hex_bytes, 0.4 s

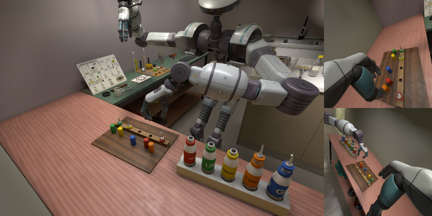R -228 160 1161, 0 100 0, -11 0 -99, 119, tips 21 -14 152, 30 130 154, 6 130 155. L -47 459 685, 0 100 0, 99 0 11, 43, tips 21 -26 153, 34 -90 154, 9 -90 154. Base. Camera 677, -2 52 85, 100 4 0

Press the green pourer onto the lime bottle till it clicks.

800800800800800800000800800800800800800800800800B3047B90B7F67FE8F3A26800800800800800800800800800800800800
